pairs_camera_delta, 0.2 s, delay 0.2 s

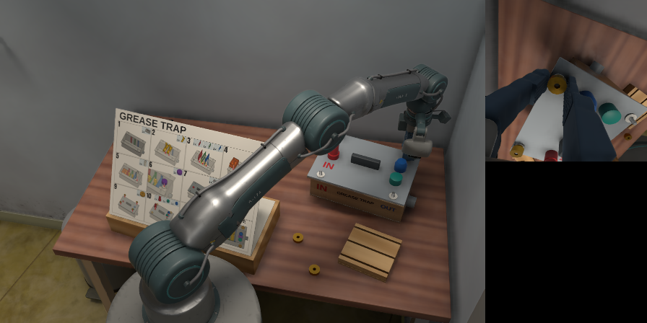R 462 -19 1456, 6 69 72, -22 71 -67, 27. Base. Camera 1197, -6 -69 -72

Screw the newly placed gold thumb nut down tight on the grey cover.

position x=-10 y=-6 z=+6 rotation rx=+2.9 ry=+38.5 rz=+39.6 grip=-4 | base forward=+0 left=+0 turn_left=+0.0
